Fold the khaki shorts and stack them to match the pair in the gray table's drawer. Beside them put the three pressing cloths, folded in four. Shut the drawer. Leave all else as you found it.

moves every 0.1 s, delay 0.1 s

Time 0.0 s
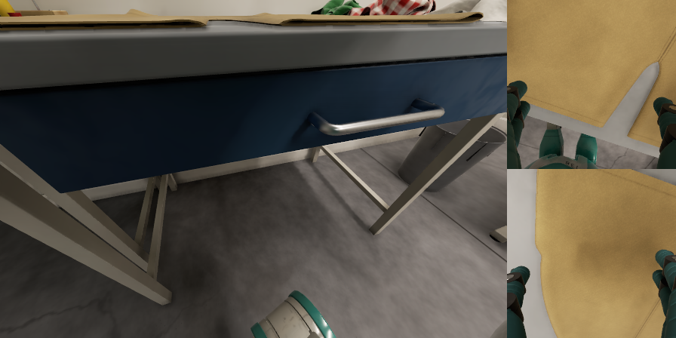C543 R536472346501600499419500441126t500425646i512574647m488574647e603435321 L463470321501600500581500558126t500575645i512426647m488426647e414423266 E464543

hold
R500498500 L500498500
R500495500e500498501 L500494500e500498500
R500490499e500494501 L501489500e501495500
R500485499e500488500 L501485499e502490500
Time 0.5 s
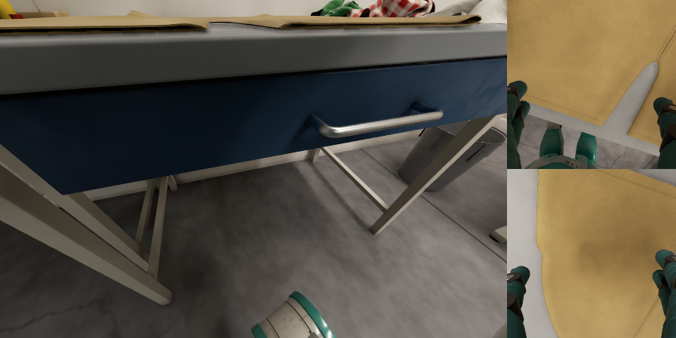C543 R536472346500600500419500441126t500425646i512574647m488574647e603436321 L464469321501600500581500558126t500575645i512426647m488426647e415424266 E464543

R501481500500500500500e500485500 L500482499e502487499
R500477500e499483500 L500477500e503483498
R499476500e498482501 L500476500e504483499
R500479500e499482500 L500479500501500501500e503483499
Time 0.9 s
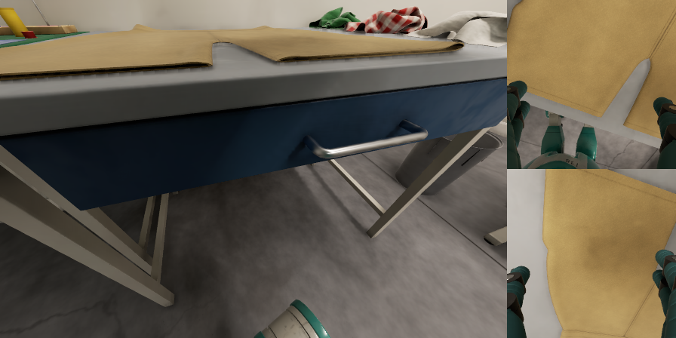C543 R536470346500600500419500441126t500425646i512574647m488574647e602437321 L464467321501600500581500558126t500575645i512426647m488426647e416424265 E464543

R500479500e500481499 L500480500e503482498
R500481500e500481498 L500481500500500500500e503482498
R500483500e500482498 L500482500e502484499
R500483500501500500500e501482498 L500482500e502484499
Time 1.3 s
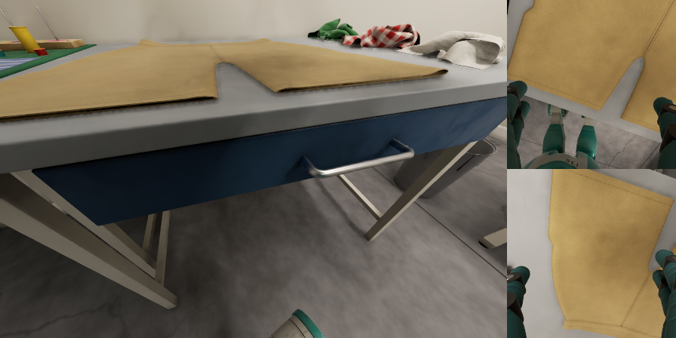C543 R537469345500600500419500441126t500425646i512574647m488574647e602437320 L464466320500600500581500558126t500575645i512426647m488426647e418426264 E464543

R500479500e501480498 L500480500e503482498
R500479500e500479498 L500480500e503481498
R500481500e500479498 L500481500e503481498
R500481500e501479497 L500481500e503481497
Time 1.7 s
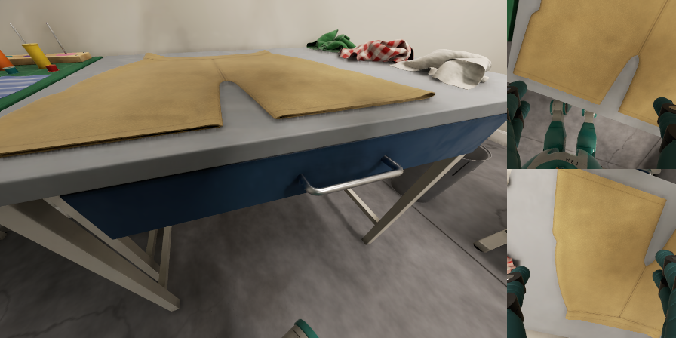C543 R537469345500600501419501441126t500425646i512574647m488574647e603435318 L465466320500600500581500558126t500575645i512426647m488426647e420425262 E464543

R500481500e501478497 L500480500e503481497
R500481500e501477497 L500481500e503481497
R500481500500500501500e502476496 L500481500501500501500e503480497
R500479500e502474495 L500479500e504479496
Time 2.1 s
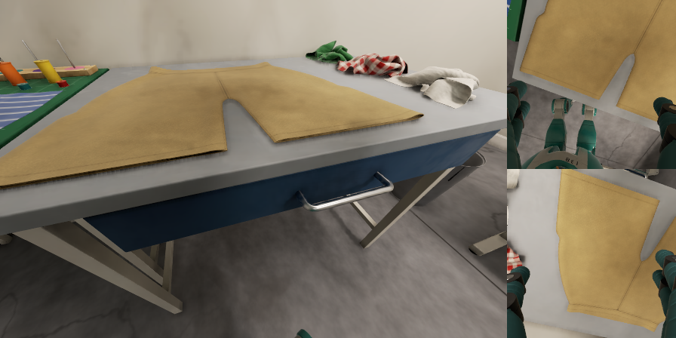C543 R538469344500600500419500441126t500425646i512574647m488574647e604434316 L465466319500600501581500558126t500575645i512426647m488426647e422425260 E464543

R500478499e501472495 L501477499e505477495
R500479499e501471494 L500478499e505477495
R500478500501500500500e501468493 L500478500e506477494
R500477500e501465491 L500478500e508476494
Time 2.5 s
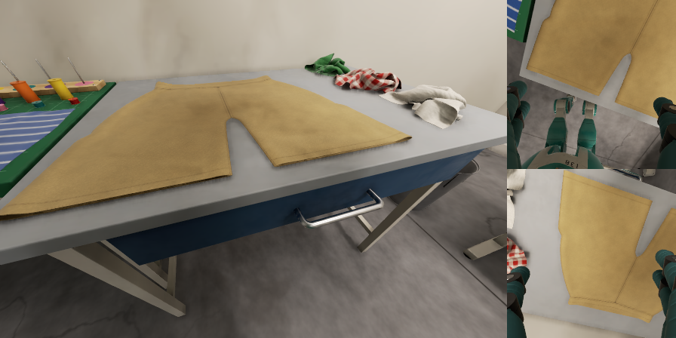C543 R539471342500600501419500441126t500425646i512574647m488574647e605433312 L466467317499600501581500559126t500575645i512426647m488426647e425426257 E464543

R500477499e500462489 L501477500e510475492
R500478499e499460487 L500478500e511475492
R500482500e498462488 L500482500e511480492
R500485501e497462487 L499487500e512483492
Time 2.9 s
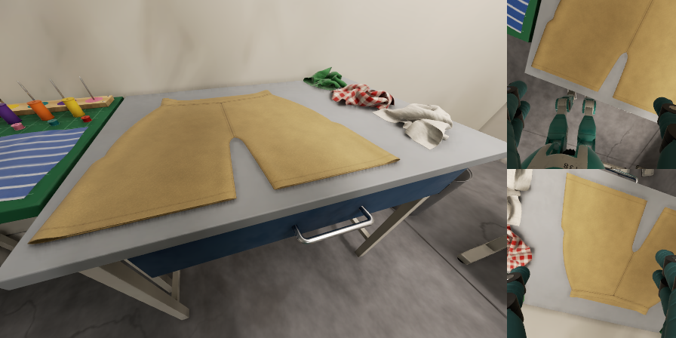C543 R540473341499600501419500441126t500425646i512574647m488574647e605428306 L467470316499600501581500558126t500575645i512426647m488426647e431428253 E464543

R500489501499500500500e494458485 L499488500e515484491
R500494501499500499500e492465487 L499495501499500499500e514490493
R499500502499500499500e492480493 L499501502e508498498
R499504502e496495499 L498506502
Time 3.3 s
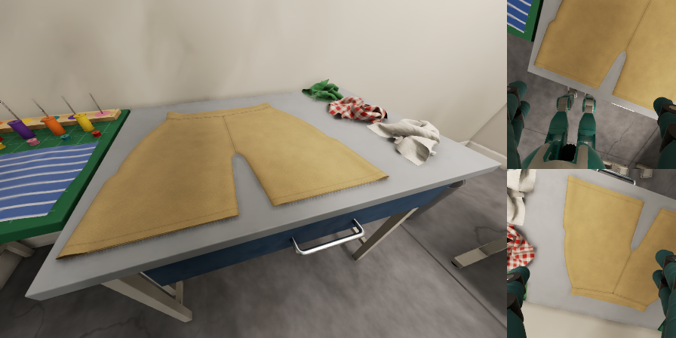C543 R540481341501600500419500441126t500425646i512574647m488574647e602423301 L467478316501600500581500558126t500575645i512426647m488426647e437434250 E464542

R499500501500500500500 L499500501500500500500
hold
L501496499
hold
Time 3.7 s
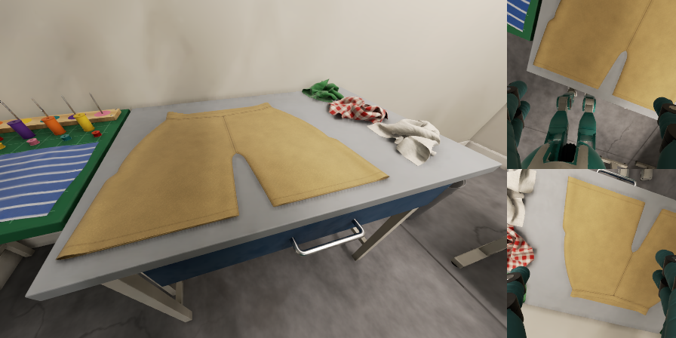C543 R540480341501600499419500441126t500425646i512574647m488574647e602423301 L467478316501600499581500558126t500575645i512426647m488426647e436434250 E464543

E502492
E509468
E518435
E526405
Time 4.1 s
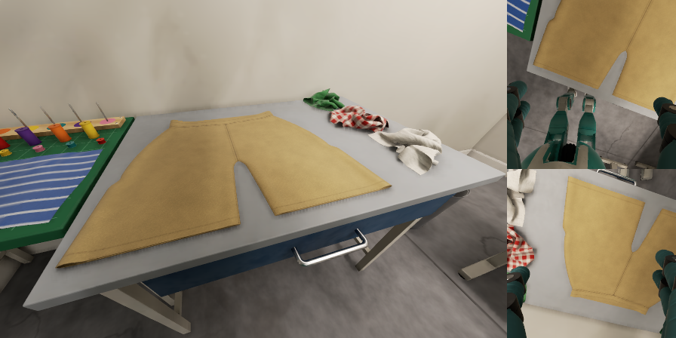C536 R543483339501600499418500443126t500425646i512574647m488574647e604425296 L470480317501600500583500556126t500575645i512426647m488426647e437436251 E466536

E530390
E529394
E523416
hold
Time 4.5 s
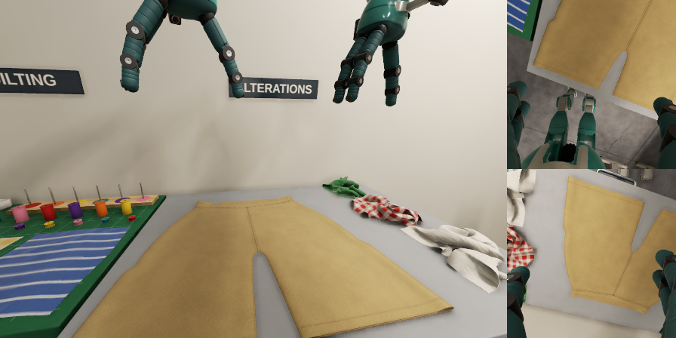C511 R557493332501600499411500454126t500425646i512574647m488574647e612435282 L481490319501600499589500545126t500575645i512426647m488426647e440446258 E473510

hold
hold
hold
hold
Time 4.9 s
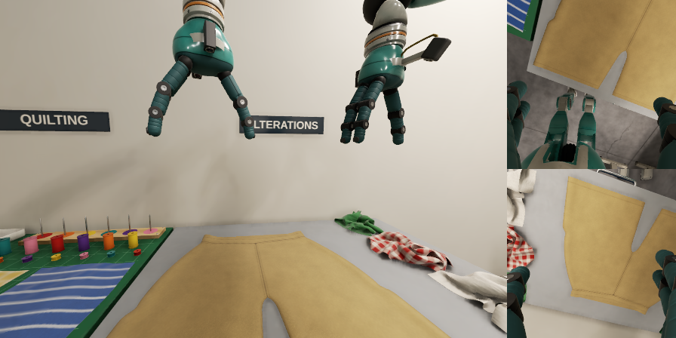C506 R559495331501600499410500456126t500425646i512574647m488574647e613437280 L483492320501600500590500543126t500575645i512426647m488426647e441448259 E474506

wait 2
E500504
E500523
E500554
E500583
E500598
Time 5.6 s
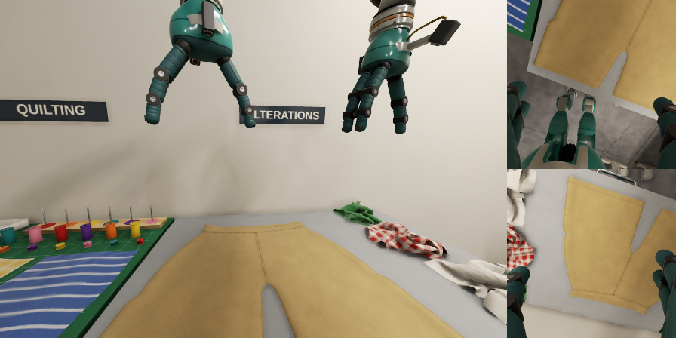C514 R559492331501600499410500456126t500425646i512574647m488574647e613434280 L483489319501600500590500543126t500575645i512426647m488426647e441445259 E474513

E500591
E500564
hold
hold
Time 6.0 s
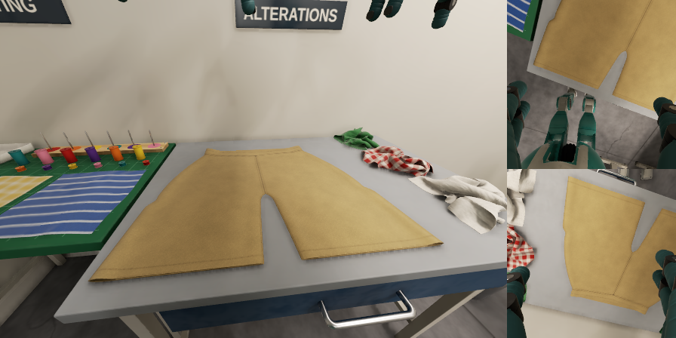C534 R559483332501600499410500456126t500425646i512574647m488574647e613426281 L483481320501600500590500543126t500575645i512426647m488426647e441437259 E474534

hold
hold
hold
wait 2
B496500498
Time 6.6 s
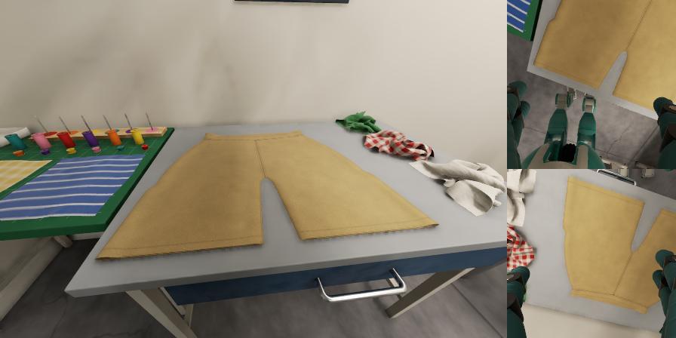C536 R559483332501600499410500456126t500425646i512574647m488574647e613425281 L483480320501600500590500543126t500575645i512426647m488426647e441436260 E474535

B488501492
B477502485
B465502479
B455503473
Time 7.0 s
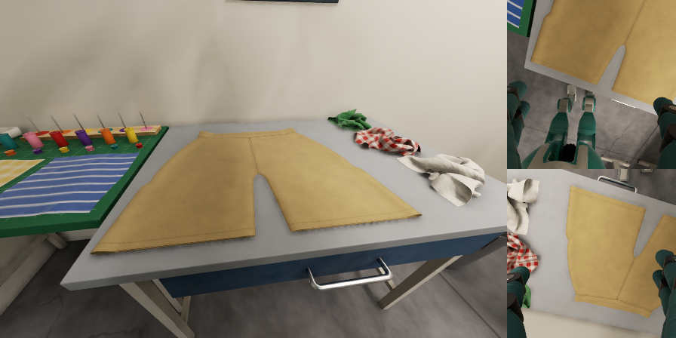C536 R559483332501600499410500456126t500425646i512574647m488574647e613425280 L483480320501600499590500543126t500575645i512426647m488426647e441436259 E474535

B448504468
B442505464
B438505461
B435505459
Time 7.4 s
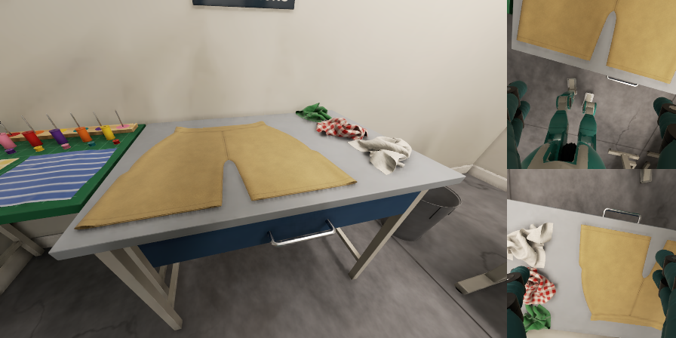C536 R559483332501600499410500456126t500425646i512574647m488574647e613425281 L483480320501600499590500543126t500575645i512426647m488426647e441436259 E474535

B434506459
B436506460
B439505462
B444505465
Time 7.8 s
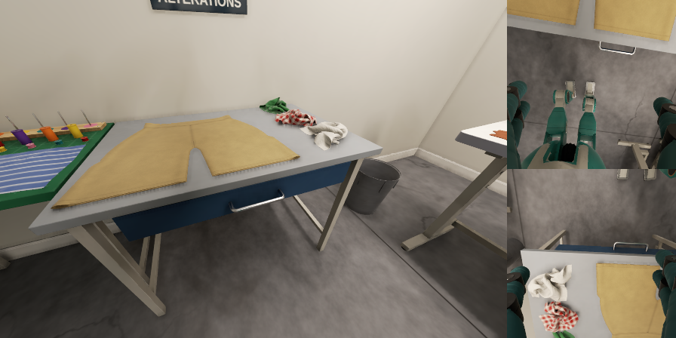C536 R559483332500600500410500456126t500425646i512574647m488574647e613426281 L483480320500600500590500543126t500575645i512426647m488426647e441436260 E474535

B452504470
B460503475
B470502481
B480501487
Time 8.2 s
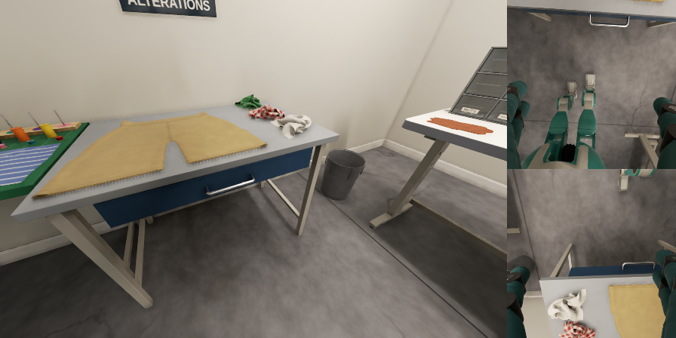C536 R559483332500600500410500456126t500425646i512574647m488574647e613426281 L483480320500600500590500543126t500575645i512426647m488426647e441436260 E474535

B491500494
hold
hold
hold
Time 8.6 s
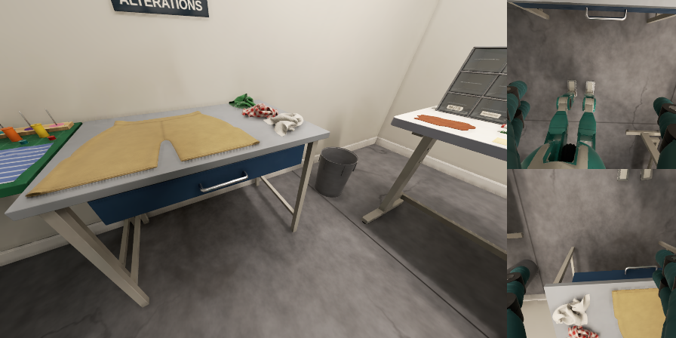C536 R559483332501600499410500456126t500425646i512574647m488574647e613425281 L483480320501600500590500543126t500575645i512426647m488426647e441436259 E474535

hold
hold
hold
hold
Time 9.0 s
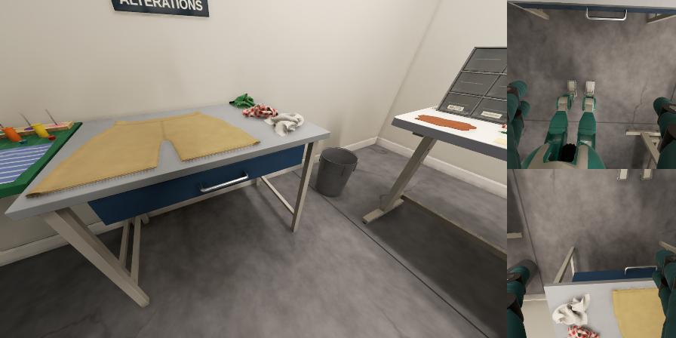C536 R559483332501600499410500456126t500425646i512574647m488574647e613425281 L483480320501600500590500543126t500575645i512426647m488426647e441436260 E474535

hold
hold
hold
hold
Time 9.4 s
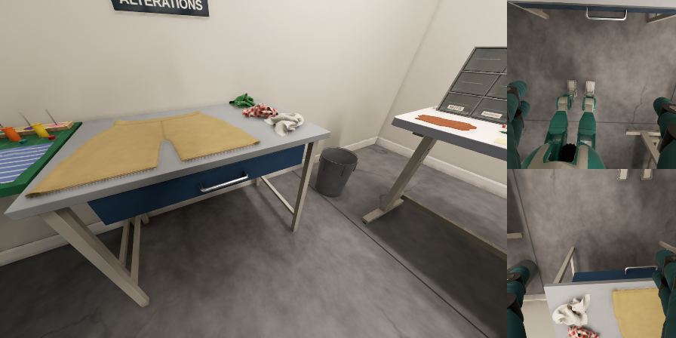C536 R559483332501600499410500456126t500425646i512574647m488574647e613425281 L483480320501600500590500543126t500575645i512426647m488426647e441436260 E474535

R501502501500502500500
R502503502500504501500
R503505502501507502500
R505506503501510503500
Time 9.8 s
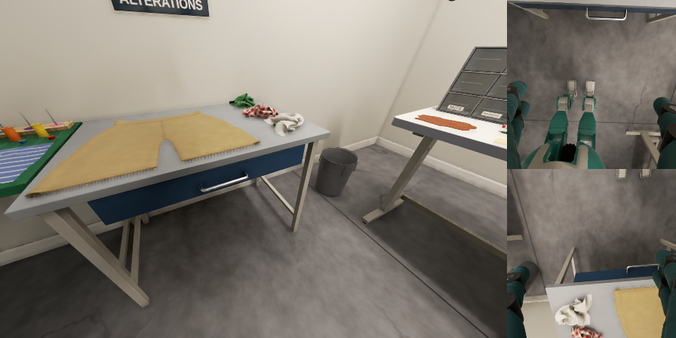C536 R560484332499600500408499461126t500425646i512574647m488574647e614426281 L483480320501600500590500543126t500575645i512426647m488426647e441436260 E474535

R506508504501512503500
R506509505502514504500
R507511506502516504500
R508513506501518505500
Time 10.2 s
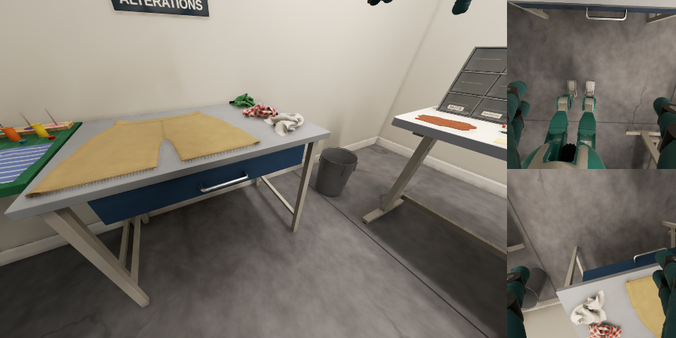C536 R562488335494600503402495482126t500425646i512574647m488574647e618430280 L483480320501600500590500543126t500575645i512426647m488426647e441436260 E474535

R508516506501520506500
R508517506501522507500
R508518505500524508500
R507520505499526509500
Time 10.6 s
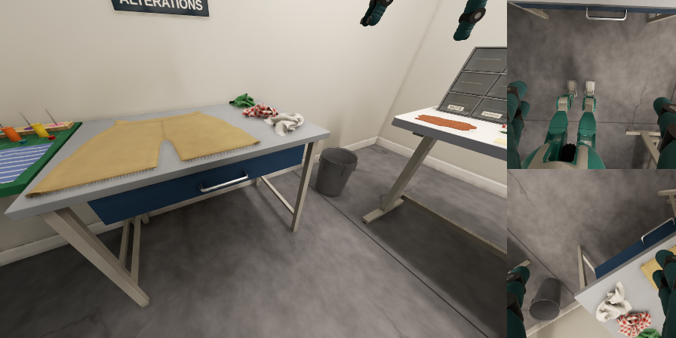C536 R565495337486599507402485514126t500425646i512574647m488574647e624436278 L483480320501600500590500543126t500575645i512426647m488426647e441436260 E474535

R507522505499527510500
R506524505498528511500
R504525504497529512500
R502527503496531514500e516529492
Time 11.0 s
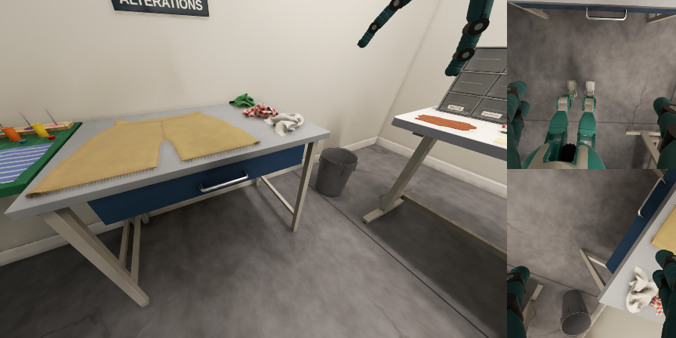C536 R567506339474596513421471554126t500425646i512574647m488574647e631445275 L483480320501600500590500543126t500575645i512426647m488426647e441436260 E474535

R502531502495531515500e517536491
R503538502495531515500e517542489
R504546502497528513500e516549487
R504555501500520510500e513553487
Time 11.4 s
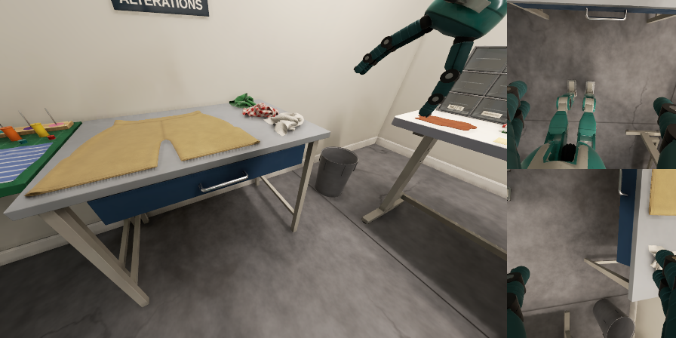C536 R568522340462590521460463584126t500425646i512574647m488574647e638463270 L483480320501600500590500543126t500575645i512426647m488426647e441436259 E474535

R502559499504511506500e506557486
R497558498506506502500e502558486
R491552499508504500500e496553489
R489550500508504499500e492549491
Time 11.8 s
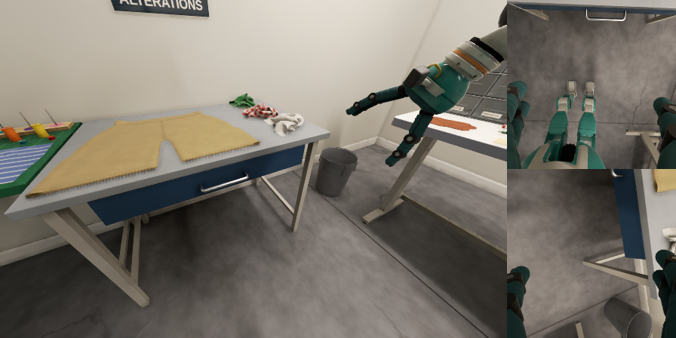C536 R567547340460586533473455585126t500425646i512574647m488574647e638488265 L483480320501600500590500543126t500575645i512426647m488426647e441436260 E474535

R487541504509504499500e489544492
R485536504509504498500e486541494
R482533504509504498500
R476528503509503499500
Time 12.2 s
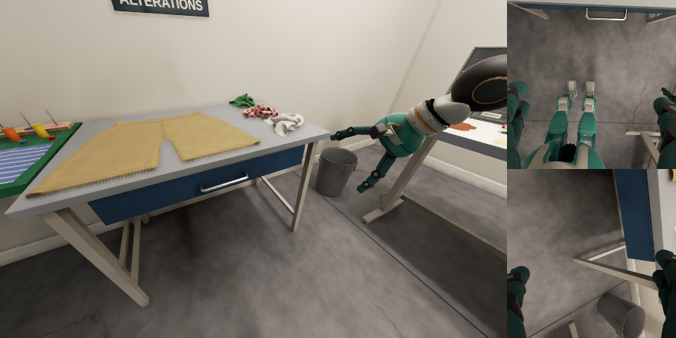C536 R560564342464581546477444580126t500425646i512574647m488574647e633506262 L483480320501600500590500543126t500575645i512426647m488426647e441436260 E474535

R471523503510503500500e479536496
R467519501510502500500e477533497
R463514499510501501500e476532497
R459510498510500502500e474530497
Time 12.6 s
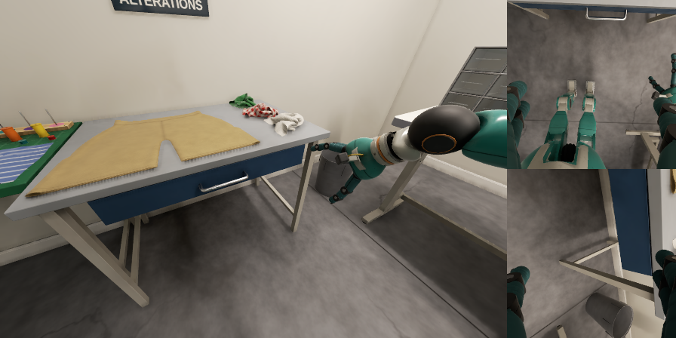C536 R545572343464573558480433571126t500425646i512574647m488574647e623521260 L483480320501600500590500543126t500575645i512426647m488426647e441436259 E474535

R458508496510500502500e473528497
R458503494510499502500e473524498
R459506490508499501500e474521498
R461505488507499500500e475518499
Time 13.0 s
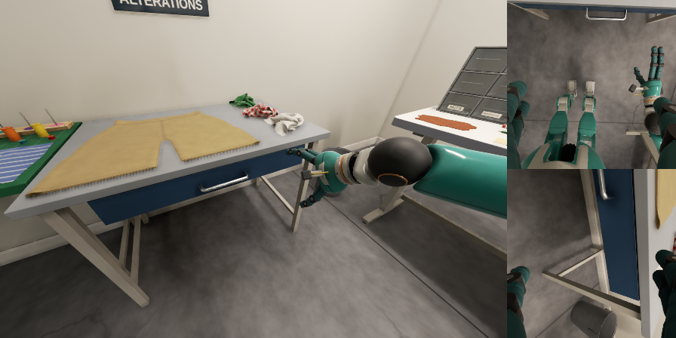C536 R527574340462563567481423561126t500425646i512574647m488574647e611532259 L483480320501600500590500543126t500575645i512426647m488426647e441436260 E474535

R463504487507499499500e476516500
R466505485506500499500e477514500
R468503485506500499500e479512500
R471501485505499499500e481509500
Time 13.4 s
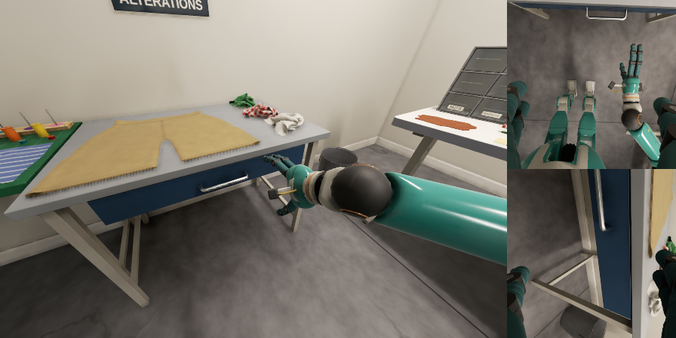C536 R511576334462557573480418553126t500425646i512574647m488574647e601539259 L483480320501600500590500543126t500575645i512426647m488426647e441436259 E474535

R474501485505499499500e483508500
R477498487505500499500e485507501
R480498488504500500500e487506501
R483497490504499500500e489504500
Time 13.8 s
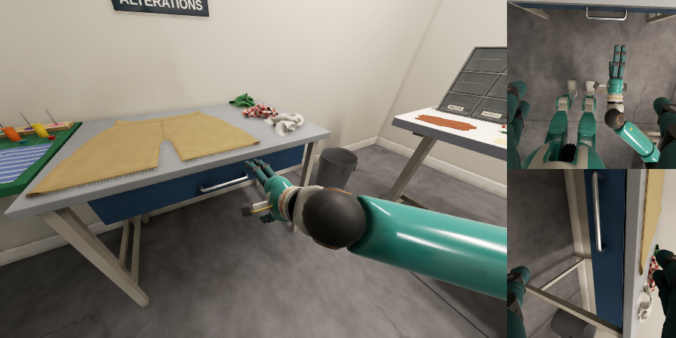C536 R501575328462552577479415547126t500425646i512574647m488574647e594542259 L483480320501600500590500543126t500575645i512426647m488426647e441436260 E474535

R486496492504499500500e491503500
R489496493e493502500
R493499495501500501500e496502500
R496499497501500501500e498501500
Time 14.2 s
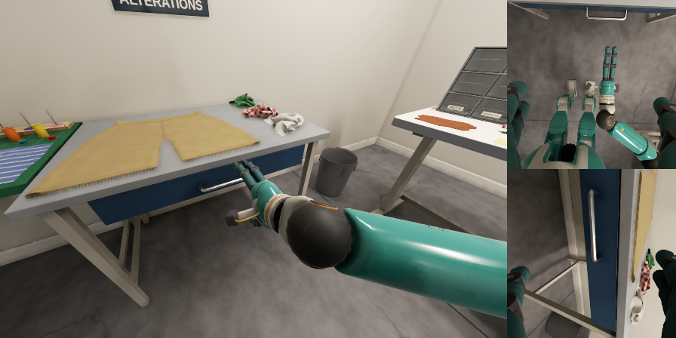C536 R496574325461548579479412544126t500425646i512574647m488574647e591543259 L483480320501600500590500543126t500575645i512426647m488426647e441436259 E474535

R499500499
hold
hold
R500501501t500501500i500499500m500499500
R498503504501500500500t500503501i500498501m500498501
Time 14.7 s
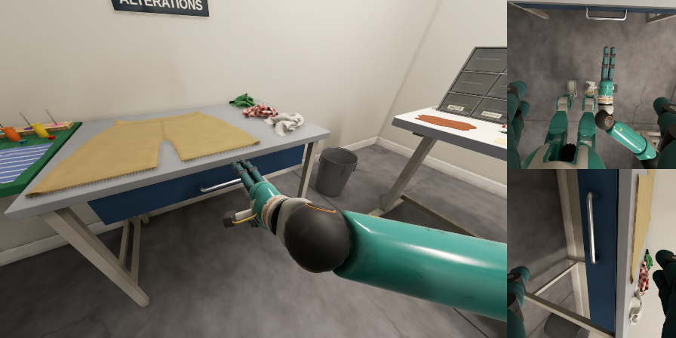C536 R496574325461548579479412543126t500425646i512574647m488574647e590543259 L483480320501600500590500543126t500575645i512426647m488426647e441436260 E474535

R496505507t500509503i500493502m500493502
R495506508501500501500t500504500i500496500m500496500
R496505508501500501500i500497499m500497499
R496505508t500500498i500499498m500499498
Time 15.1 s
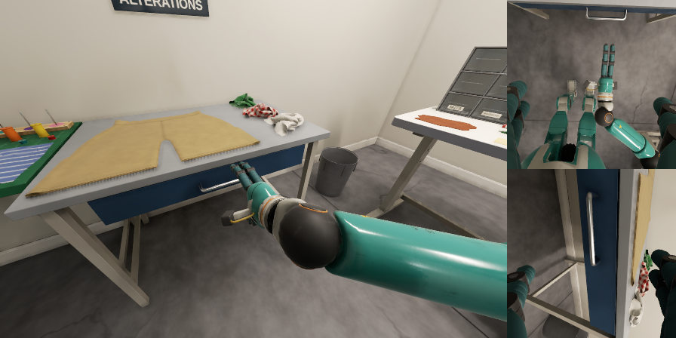C536 R494576327461547579480411542120t500431647i512568648m488568648e588543260 L483480320501600500590500543126t500575645i512426647m488426647e441436260 E474535

R496506508502500500500t500502499i500497499m500497499
R495506508t500503500i500496500m500496500
R495506508501500501500t500505500i500495500m500495500
R495505509501500501500i500495500m500495500
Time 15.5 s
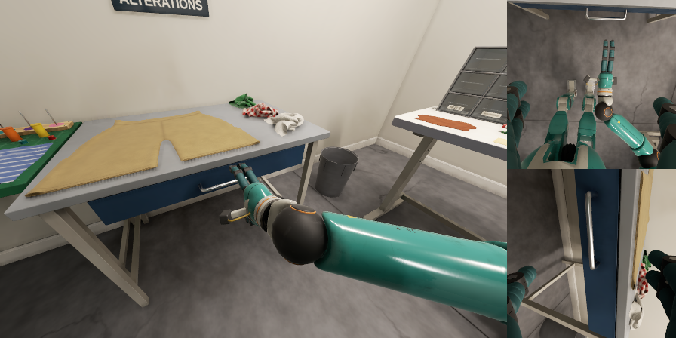C536 R492578331461545580480411540114t500433646i512565647m488565647e585544261 L483480320501600500590500543126t500575645i512426647m488426647e441436260 E474535

R496506508501500501500t500507500i500495500m500495500
R496506508501500501500t500508500i500495500m500495500
R495506508t500509500i500495500m500495500
R495506508502500500500i500495500m500495500
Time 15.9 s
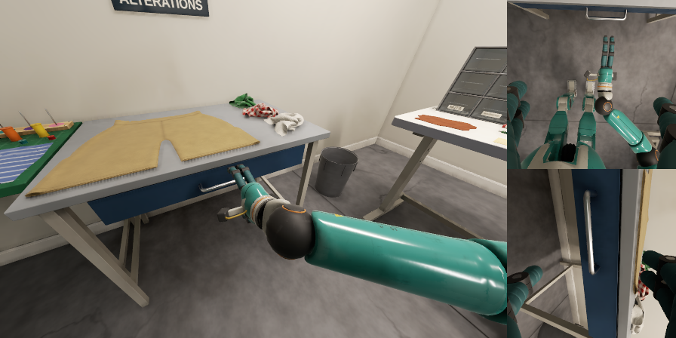C536 R490581335460543581481410539100t500442646i512559647m488559647e582544262 L483480320501600500590500543126t500575645i512426647m488426647e441436260 E474535

R496506508t500506500i500495500m500495500
R496505508501500501500t500505500i500495500m500495500
R495505508501499501500t500503500i500495500m500495500
R496506508501500501500t500505499i500495500m500495500e494499506
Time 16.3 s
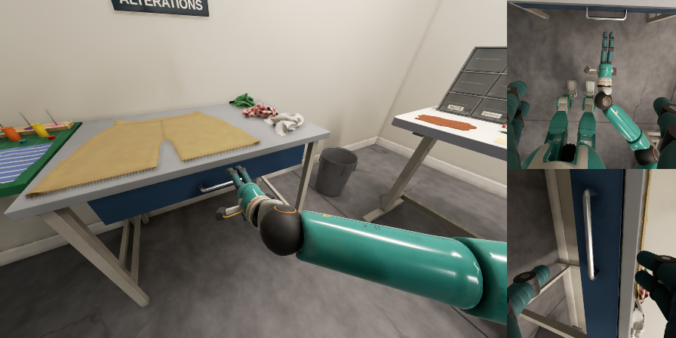C536 R488583338460541582482409537087t500449646i512553647m488553647e579545263 L483480320501600500590500543126t500575645i512426647m488426647e441436260 E474535

R496506509501500501500t500503499i500495500m500495500
R496506509502500500500t500506500i500495500m500495500
R495506508i500495500m500495500
R495505508501500501500t500506500i500495500m500495500
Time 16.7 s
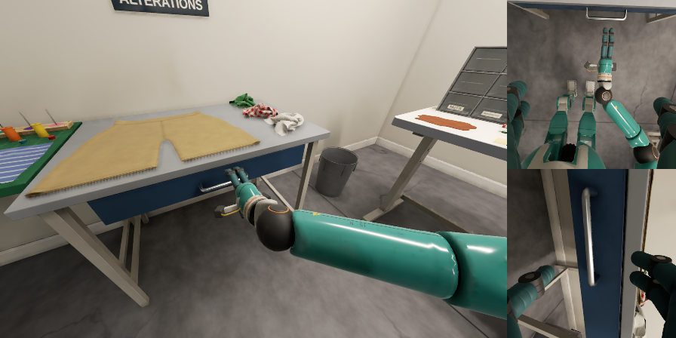C536 R486586342459539583483408534077t500454645i512547647m488547647e575544265 L483480320501600500590500543126t500575645i512426647m488426647e441436260 E474535

R495505508501500501500t500507500i500495500m500495500
R496506508501500500500t500506500i500495500m500495500
R496506508501500500500i500491500m500491500
R495506508501500501500t500504500i500495500m500495500
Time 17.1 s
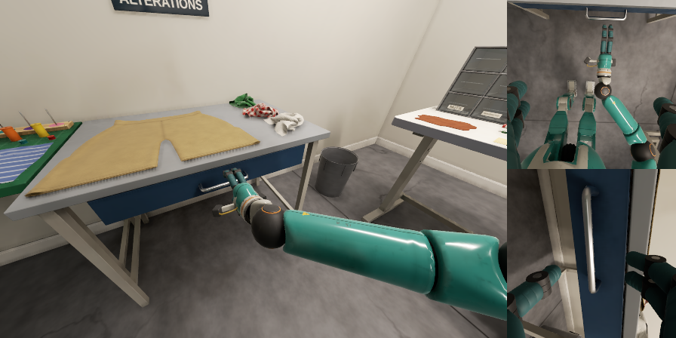C536 R484588346459537583483407533064t500461646i512542646m488542646e571544266 L483480320501600500590500543126t500575645i512426647m488426647e441436260 E474535

R496505508501500501500t500505500i500495500m500495500
R496504508t500505500i500495500m500495500
R496504508t500505500i500495500m500495500
R496504508t500505500i500495500m500495500
